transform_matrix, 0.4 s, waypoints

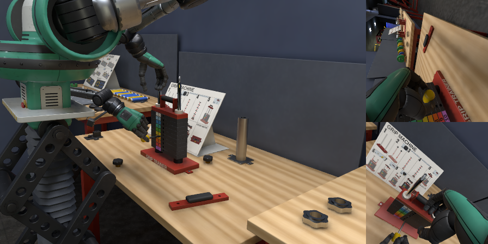R 364 70 312, 0 0 -100, 100 1 0, 36, tips 15 21 124, 21 73 125, 4 72 125, -12 73 121, -27 75 109. L 328 62 117, 66 1 -75, -1 100 0, 10, tips 15 -29 124, 15 -62 125, 7 -45 63, -10 -43 56, -22 -41 51. Base. Camera -227 -940 483, 57 78 -25, 81 -59 2
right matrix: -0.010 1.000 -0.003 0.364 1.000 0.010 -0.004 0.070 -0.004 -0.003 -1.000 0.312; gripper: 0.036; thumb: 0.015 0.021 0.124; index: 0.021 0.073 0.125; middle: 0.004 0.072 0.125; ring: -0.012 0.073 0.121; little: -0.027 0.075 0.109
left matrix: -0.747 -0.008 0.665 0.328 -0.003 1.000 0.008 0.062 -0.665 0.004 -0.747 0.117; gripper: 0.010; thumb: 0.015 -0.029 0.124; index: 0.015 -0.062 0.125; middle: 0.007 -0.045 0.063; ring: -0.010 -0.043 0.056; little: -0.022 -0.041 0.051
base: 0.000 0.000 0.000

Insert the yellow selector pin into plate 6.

right matrix: -0.001 1.000 0.008 0.365 1.000 0.001 0.002 0.069 0.002 0.008 -1.000 0.311; thumb: 0.015 0.022 0.125; index: 0.021 0.072 0.125
left matrix: -0.751 -0.001 0.660 0.342 0.004 1.000 0.006 0.062 -0.660 0.007 -0.751 0.117; gripper: 0.000; thumb: 0.016 -0.043 0.120; index: 0.017 -0.049 0.121; middle: 0.006 -0.045 0.063; little: -0.021 -0.041 0.051
base: 0.000 0.000 0.001
